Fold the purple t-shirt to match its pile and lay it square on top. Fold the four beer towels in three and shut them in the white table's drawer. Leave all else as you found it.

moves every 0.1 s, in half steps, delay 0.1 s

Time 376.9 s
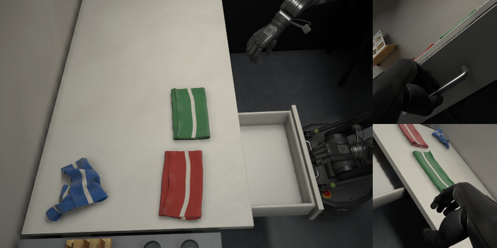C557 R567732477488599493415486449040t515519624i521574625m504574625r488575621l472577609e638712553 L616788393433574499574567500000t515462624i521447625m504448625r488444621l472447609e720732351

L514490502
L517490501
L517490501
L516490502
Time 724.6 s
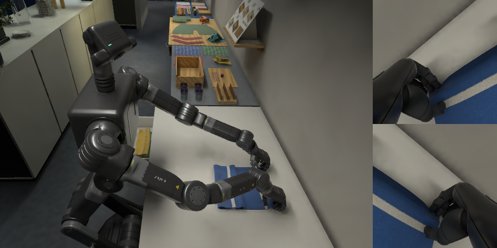C538 R601729406503600500600497504024t515526625i521565626m504564626r487565622l472567609e507666368 L600729456503600500400503496024t515474625i521436626m504435625r487435622l472432609e503667486

Rt500508499i500493499m500494499r500495500l500495500 Lt500495500i500507500m500505500r500506500l500505500
R499504497t500507499m500495500r500495500l501495500 Lt500495500i500507500m500505500r500506500l500505500
Ri500496500m500496500r500494500l501495500 Lt500494500i500507499m500505500r500506500l500505500
Rt500505500i500496500m500496500r500494500l500495500 Lt500494500i500507499m500505500r500506500l500505500
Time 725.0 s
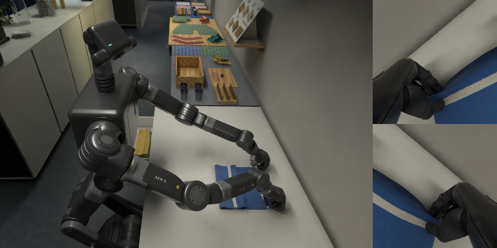C538 R601729406503600500600497504009t515533625i521557625m504557625r487559622l472561609e507666368 L600729456503600500400503496012t515470625i521444626m504441625r487442622l472438609e503667486

Rt500505500i500496500m500495500r500494500l500495500 Lt500493500i500507499m500505500r500506500l500505500
Rt501506500i500495500m500495500r500494500l500495500 Lt500492499i500506499m500505500r500506500l500505500
Rt501504499i500494500m500495500r500494500l500495500 Lt500495499m500505500r500506500l500505500
Rt501503499i500494499m500494499r500495500l500495500 Lt500496499i500503499m500506500l500505500
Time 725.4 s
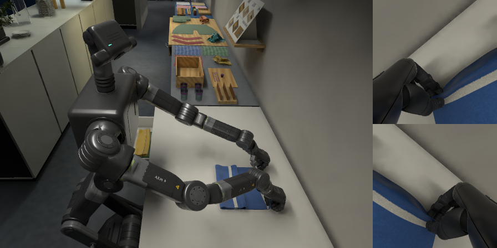C538 R601729406503600500600497504004t514534625i521555626m504553626r487552622l472555609e507666368 L600729456503600500400503496004t515467626i521449626m504447626r487449622l472445609e503667486

Rt501505499i500494499m500496499l500496500 Lm500506499l500505500
R496506498t502519494i499492496m500496497 Lt502481494i499509496m500504497
Rt504532487i499485493m501493495 Lt503468487i498516493m500506495
Rt506541480i498481490m501490494 Lt505459480i497521490m501509494
